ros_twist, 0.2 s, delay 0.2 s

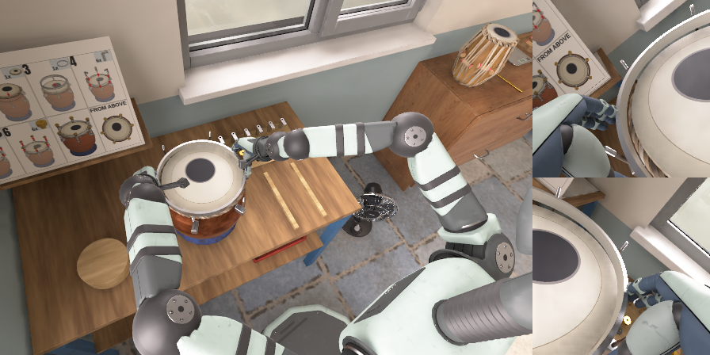R 624 11 269, 4 23 -97, 98 -22 -1, 81, tips 12 -9 102, 18 90 104, 3 90 105, -11 90 102. L 666 237 269, -3 -24 -97, -99 10 1, 81, tips 9 11 101, 17 -85 105, 3 -89 105, -11 -90 102. Base. Camera 215 346 1012, 37 -41 -83, -60 -79 13

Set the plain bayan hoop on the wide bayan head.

right_twist: {linear: {x: 0.015, y: -0.022, z: -0.009}, angular: {x: 0.00, y: 0.00, z: 0.00}}
right_gripper: {position: 0.081}
right_thumb: {thumb_x: 0.000, thumb_y: 0.000, thumb_z: 0.000}
right_index: {index_x: 0.000, index_y: 0.005, index_z: 0.001}
right_middle: {middle_x: 0.000, middle_y: 0.000, middle_z: 0.000}
right_ring: {ring_x: 0.000, ring_y: 0.000, ring_z: 0.000}
left_twist: {linear: {x: 0.011, y: -0.022, z: -0.006}, angular: {x: -0.02, y: -0.02, z: -0.01}}
left_gripper: {position: 0.069}
left_thumb: {thumb_x: 0.000, thumb_y: 0.000, thumb_z: 0.000}
left_index: {index_x: 0.000, index_y: 0.000, index_z: 0.000}
left_middle: {middle_x: 0.000, middle_y: 0.000, middle_z: 0.000}
left_ring: {ring_x: 0.000, ring_y: 0.000, ring_z: 0.000}
cmd_vel: {linear: {x: 0.000, y: 0.000}, angular: {z: 0.00}}
